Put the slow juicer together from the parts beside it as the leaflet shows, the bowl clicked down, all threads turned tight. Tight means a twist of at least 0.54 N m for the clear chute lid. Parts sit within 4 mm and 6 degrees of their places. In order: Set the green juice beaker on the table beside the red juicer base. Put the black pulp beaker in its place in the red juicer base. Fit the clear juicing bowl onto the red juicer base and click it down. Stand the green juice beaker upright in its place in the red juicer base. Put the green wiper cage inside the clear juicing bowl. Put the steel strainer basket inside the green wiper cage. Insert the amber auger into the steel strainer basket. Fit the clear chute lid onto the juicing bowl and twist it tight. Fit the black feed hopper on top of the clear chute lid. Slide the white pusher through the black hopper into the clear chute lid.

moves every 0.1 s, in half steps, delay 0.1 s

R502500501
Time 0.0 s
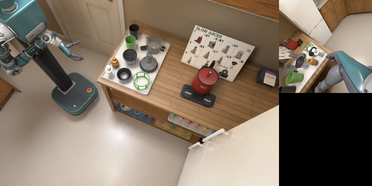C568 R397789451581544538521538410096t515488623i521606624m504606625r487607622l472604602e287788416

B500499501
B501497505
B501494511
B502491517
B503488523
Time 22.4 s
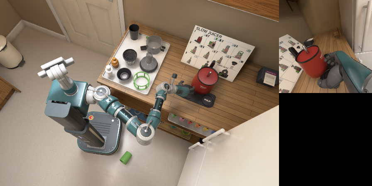C568 R582804389547559565581501441065t515507625i521587626m504587625r488588621l473590609e507764298

hold
hold
R487464499t500499500i500501500m500502500r500501500l500501500
R475428498t500493500i500507500m500507500r500507500l500505498
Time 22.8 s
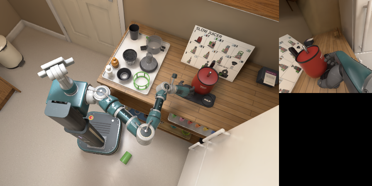C568 R582801389547559565581501441066t515506625i521587626m504587625r488588621l473590609e506763297

R465410499497498501500t500488500i500512500m500513500r500512500l500509496
R461416501493496503500t500485499i500514499m500515500r500512500l500511495
R452426500487492506500i500510499r500509500l499510495
R442434501480486509500r500506500
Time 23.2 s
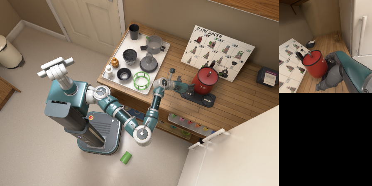C568 R574784389544563564582500443096t515491624i522603625m503603626r488602622l473600605e503758295

R436438500474482512500
R432442502468480513500
R431444501468480513500
R430446503468480513500
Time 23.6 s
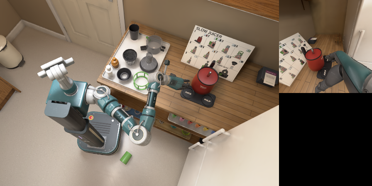C568 R562774388532577555588497453096t515490624i521603625m503604625r488605622l472601604e500752294

R430444503470480514500
R431444504469480516500
R431446504467478515500
R431446504468478513500
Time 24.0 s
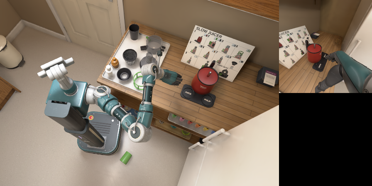C568 R547763387517590540594497467096t515490624i521603625m503604625r488605622l472601604e500744297

R431446504468480513500
R434450503470482514500
R457468504482488510500
hold
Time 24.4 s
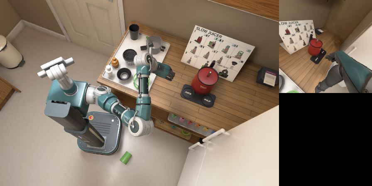C568 R533753387505598521598499481096t515490624i521603625m503604625r488605622l472601604e501734303

R500498500499500502500
hold
hold
hold
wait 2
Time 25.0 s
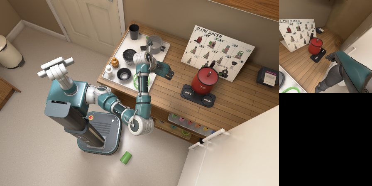C568 R533753387504598520598500481096t515490624i521603625m503604625r488605622l472601604e501733304

R499500502
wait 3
R522510469496496507500
R546522435491492514500
R559528414492492516500
R558528416490492515500
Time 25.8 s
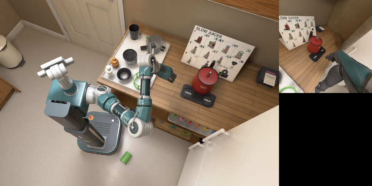C568 R539756379497599517599506485096t515490624i521603625m503604625r488605622l472601604e498739298

R556528419489490517500
R556528419488490516500
R556528419488492516500
R557528418489492514500
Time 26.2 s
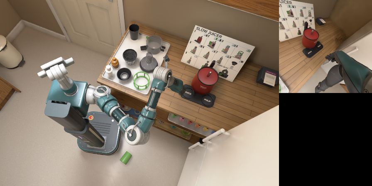C568 R551762361484598509598517491096t515490624i521603625m503604625r488605622l472601604e495744293

R556528419490492515500
R558528421490490515500
R557528422489490517500
R557528422488490516500
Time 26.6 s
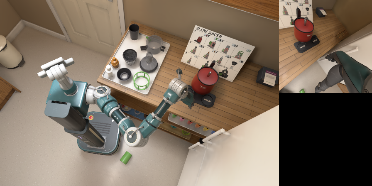C568 R561767345473596502596527495096t515490624i521603625m503604625r488605622l472601604e495746292

R556528419488492516500
R553526425489492514500
R532516454
R510504485496498502500
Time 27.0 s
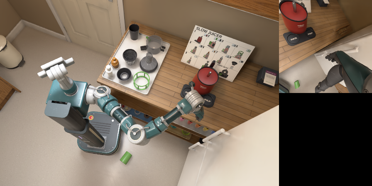C568 R573773328462592493592538498096t515490624i521603625m503604625r488605622l472601604e499747295

hold
R497498505
hold
hold
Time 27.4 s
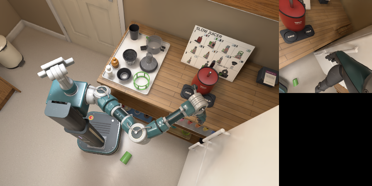C568 R574774326461592492592539499096t515490624i521603625m503604625r488605622l472601604e500746296

hold
R498500506
hold
hold
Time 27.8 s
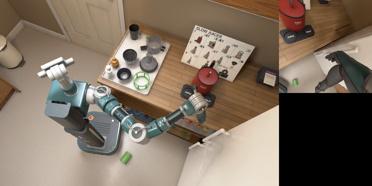C568 R574774326461592492592539499096t515490624i521603625m503604625r488605622l472601604e500747296

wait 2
B500500494
B500500484
B500500471
R497498501 B500500459
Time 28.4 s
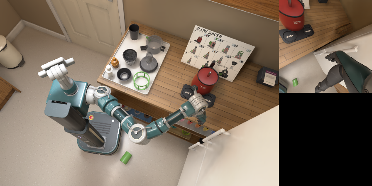C568 R574774323461592492592539497096t515490624i521603625m503604625r488605622l472601604e499747294

B500500448
B500500439
B500500432
B500500426
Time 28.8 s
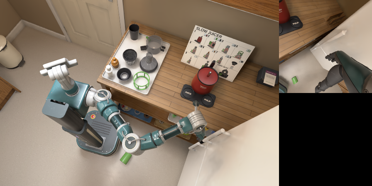C568 R569774299460592498591539484096t515490624i521603625m503604625r488605622l472601604e491746281

B500500421
B500500419
B500500418
B500500420
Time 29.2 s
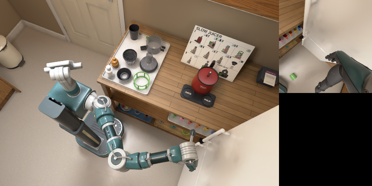C568 R554774263460592507585539465096t515490624i521603625m503604625r488605622l472601604e474746263

B500500422
B500500428
B500500434
B500500443
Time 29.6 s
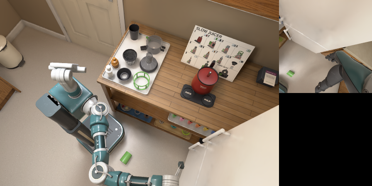C568 R529774228463592516574539445096t515490624i521603625m503604625r488605622l472601604e449746247

B500500452
B500500463
B500500475
B500500487
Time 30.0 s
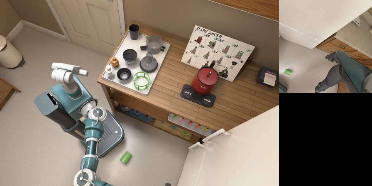C568 R513774214466592521566539436096t515490624i521603625m503604625r488605622l472601604e439746242

hold
hold
hold
hold
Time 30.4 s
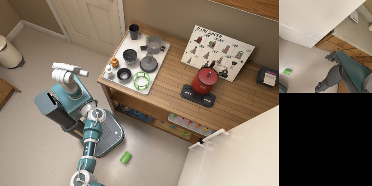C568 R510774211466592521565539435096t515490624i521603625m503604625r488605622l472601604e436746242

hold
R502500504
R507504507500498500500
R517508511499494502500
R526516514497492501500e521492501
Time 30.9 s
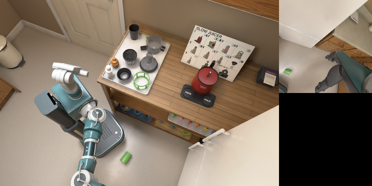C568 R512775212465592521566539436096t515490624i521603625m503604625r488605622l472601604e437747241

R537524521497488501500e524488503
R545534526499486502500e530488505
R553544532499482502500e538492503
R559556538499480502500e543492504
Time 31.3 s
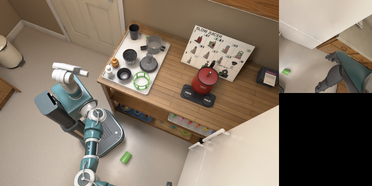C568 R519780216463591517570540441096t515490624i521603625m503604625r488605622l472601604e441745242

R562568544501478503500e548492507
R562582551500478504500e556492509
R559598556501476506500e559494511
R552612559504476505500e561498513
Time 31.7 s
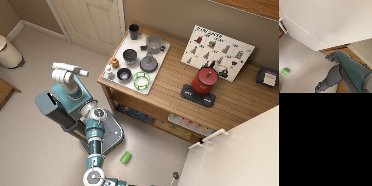C568 R534799226457590510579542455096t515490624i521603625m503604625r488605622l472601604e453742244

R540626561507476504500e562502514
R526642564508478505500e566506516
R507654564509482508500e569512518
R489660559510486511500e573520520
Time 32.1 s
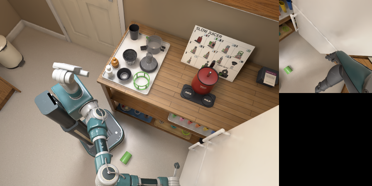C568 R540823237452587508582548469096t515490624i521603625m503604625r488605622l472601604e462742246

R474648552510492514500e570526521
R468622546506500516500e567530521
R473584542504508519500e562530523
R483550541504514524500e557534522
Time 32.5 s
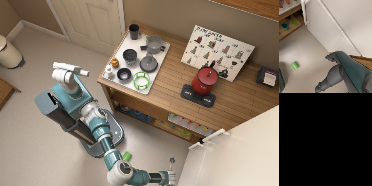C568 R534852247442581511577559475096t515490624i521603625m503604625r488605622l472601604e476746251

R490526541503520528500e553532524
R490520546503522533500e550542522
R484520547502524534500e542546520
R478520545502528537500e536550518
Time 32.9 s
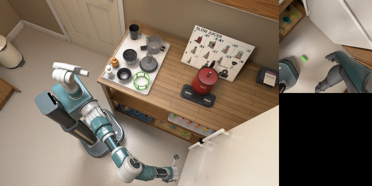C568 R532857257428566522559574467096t515490624i521603625m503604625r488605622l472601604e487752255

R469520542502530537500e534556514
R462520537503530540500e522562510
R456524539503534540500e516568505
R449540546502542542500
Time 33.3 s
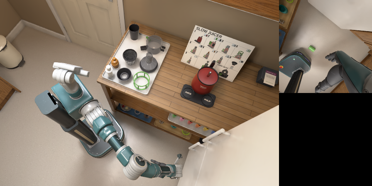C568 R524862267419541542524588459096t515490624i521603625m503604625r488605622l472601604e494765259

R437568562498552541500
R427592577490560539500e476606489
R422600578483562534500e460604484
R420596570479564534500e445600482
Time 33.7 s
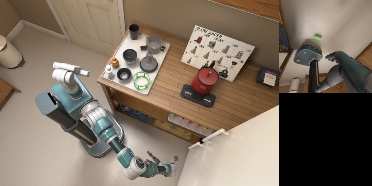C568 R513875280431525568486588454096t515490624i521603625m503604625r488605622l472601604e492778258

R424584563479562534500e439594485
R427572555477562535500e433584486
R427564544476562537500e426572486
R427556532474562538500e423562487
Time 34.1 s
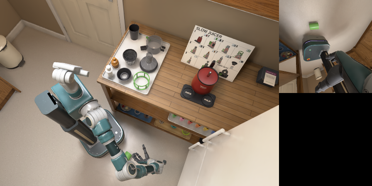C568 R497894295465523591440569459096t515490624i521603625m503604625r488605622l472601604e476800253

R432548521474560541500e419554489
R436540511474560541500e418546491
R438534504474558541500e415536491
R439528495475556539500e417528492
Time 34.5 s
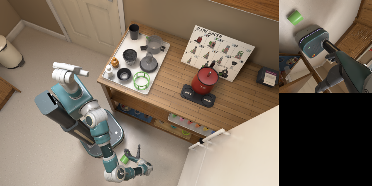C568 R487903298493533594413544478096t515490624i521603625m503604625r488605622l472601604e463807251

R442524487476552537500e418522495
R445518482476550537500e421514497
R447514478477548535500e426510498
R451510476479546534500e429504500
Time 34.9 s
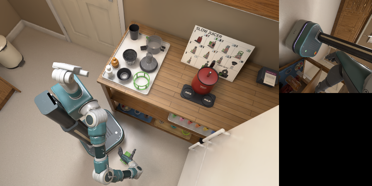C568 R476908294516550585402517509096t515490624i521603625m503604625r488605622l472601604e446811250

R455508474482542531500e435502501
R459504471483538530500e441500503
R462502471484536525500e447496502
R465500473486532522500e453492503
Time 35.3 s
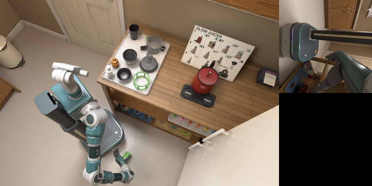C568 R467910288527565571407499537096t515490624i521603625m503604625r488605622l472601604e432812250

R469498478489528521500e459494505
R474498481491522518500e466496505
R477498483491518514500e475496503
R484498488494514510500e479496503
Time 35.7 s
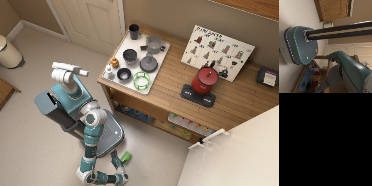C568 R461910282530574560416490554096t515490624i521603625m503604625r488605622l472601604e423810250

R489498491496510507500
R495498497
hold
hold
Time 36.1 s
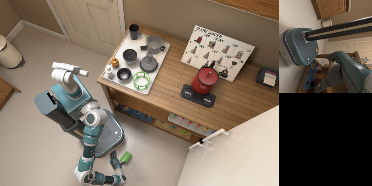C568 R459910280530577557420488559096t515490624i521603625m503604625r488605622l472601604e420809251

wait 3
R500498500
hold
hold
R499500502
hold
hold
R499504502
R499510502e502512501
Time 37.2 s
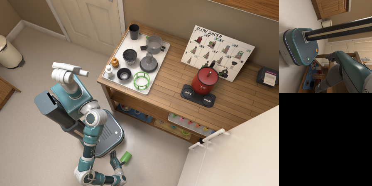C568 R459910280530577557420488559096t515490624i521603625m503604625r488605622l472601604e419809251

R501518503e500520500
R502524501e500528500
R502530501e502532501
R499536502e502538501
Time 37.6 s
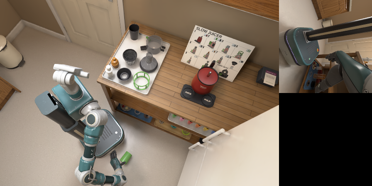C568 R459916280530577557420488559096t515490624i521603625m503604625r488605622l472601604e419814251

R499544502e503544502
R500550500e505550503
R502548501e505550503
R501546503e503546502
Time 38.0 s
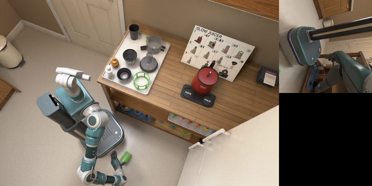C568 R459925280530577557420488559096t515490624i521603625m503604625r488605622l472601604e420824251

R499540502e502542501
R499540502e502542501
R500536500e501540498
R501542503e503544499
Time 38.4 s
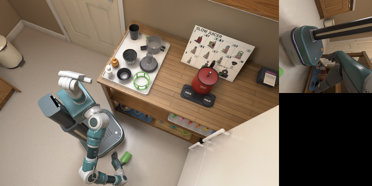C568 R459934280530577557420488559096t515490624i521603625m503604625r488605622l472601604e420833251

R502542501e501544498
R499546502e502548501
R500542500e500546500
R499544502e502546501
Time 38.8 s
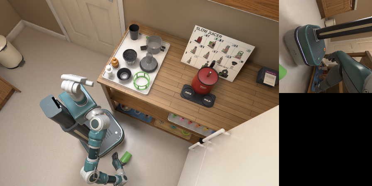C568 R459943280530577557420488559096t515490624i521603625m503604625r488605622l472601604e420842251

R499542502e502544501
R500542500e502542501
R502540501e500542500
R502542501e502546501
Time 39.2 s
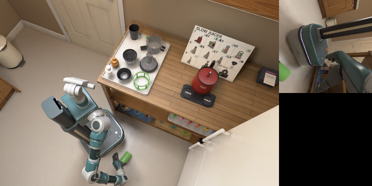C568 R459951280530577557420488559096t515490624i521603625m503604625r488605622l472601604e420848251

R499542502e502544501
R499542502e502544501
R499542502e503544499
R502542501e501544498
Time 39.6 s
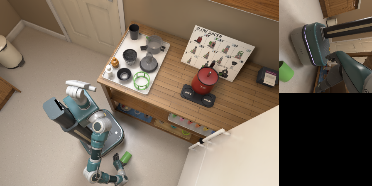C568 R459960280530577557420488559096t515490624i521603625m503604625r488605622l472601604e420857251

R500544500e500546500
R500546500e502548501
R500544500e502546501
R501544503e502546501
